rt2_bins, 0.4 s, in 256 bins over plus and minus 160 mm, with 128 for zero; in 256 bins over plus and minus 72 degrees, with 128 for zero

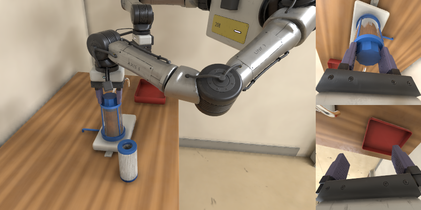R 408 -122 223, 0 0 -100, 0 -100 0, 94. L 587 96 183, 0 0 -100, 94 -35 0, 49. Base. Camera 673 683 529, -34 -77 -54, -93 38 4

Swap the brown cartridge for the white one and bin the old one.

0 129 127 128 128 128 128 0 128 128 128 128 127 184 82 128 128 128
